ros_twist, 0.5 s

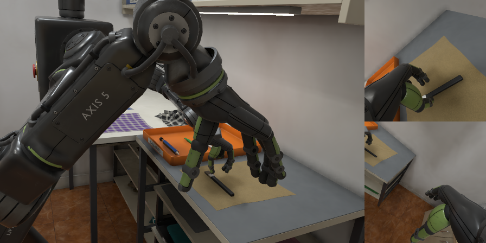R 157 -570 1119, 0 0 -100, 100 0 0, 96, tips 15 -12 123, 21 106 124, 4 106 125, -13 107 122, -28 104 102. L 470 -84 853, 0 1 -100, -100 -5 0, 36, tips 15 -21 124, 24 -73 126, 6 -72 125, -10 -40 66, -22 -39 60. Base. Camera -67 -891 1318, 41 86 -30, 91 -41 7

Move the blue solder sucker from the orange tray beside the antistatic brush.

right_twist: {linear: {x: 0.000, y: -0.001, z: 0.000}, angular: {x: 0.00, y: 0.00, z: 0.00}}
right_gripper: {position: 0.096}
right_thumb: {thumb_x: 0.000, thumb_y: 0.000, thumb_z: 0.000}
right_index: {index_x: 0.000, index_y: 0.000, index_z: 0.000}
right_middle: {middle_x: 0.000, middle_y: 0.000, middle_z: 0.000}
right_ring: {ring_x: 0.000, ring_y: 0.000, ring_z: 0.000}
right_little: {little_x: 0.000, little_y: 0.000, little_z: 0.000}
left_twist: {linear: {x: -0.008, y: 0.084, z: 0.037}, angular: {x: 0.00, y: 0.00, z: 0.00}}
left_gripper: {position: 0.036}
left_thumb: {thumb_x: 0.000, thumb_y: 0.000, thumb_z: 0.000}
left_index: {index_x: 0.000, index_y: 0.000, index_z: 0.000}
left_middle: {middle_x: 0.000, middle_y: 0.000, middle_z: 0.000}
left_ring: {ring_x: 0.000, ring_y: 0.000, ring_z: 0.000}
left_little: {little_x: 0.000, little_y: 0.000, little_z: 0.000}
cmd_vel: {linear: {x: 0.000, y: 0.000}, angular: {z: 0.000}}
